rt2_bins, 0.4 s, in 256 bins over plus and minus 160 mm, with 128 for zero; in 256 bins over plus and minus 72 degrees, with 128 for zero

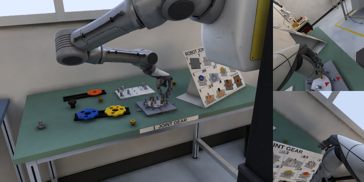R 559 -359 354, 0 0 -100, 100 0 0, 104, tips 9 -10 133, 25 112 135, 7 113 135, -11 113 131. L 457 90 79, 1 -4 -100, -2 100 -4, 3, tips 17 -40 133, 26 -60 136, 6 -58 134, -12 -47 60. Base. Camera -458 552 514, 88 -30 -37, -35 -94 -5

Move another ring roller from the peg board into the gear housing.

0 128 128 128 128 128 128 0 128 128 128 128 128 128 128 128 128 128 128 128 126 127 123 128 128 127 255 128 132 130 128 127 128 128 127 129 128 128 128 128 128 128
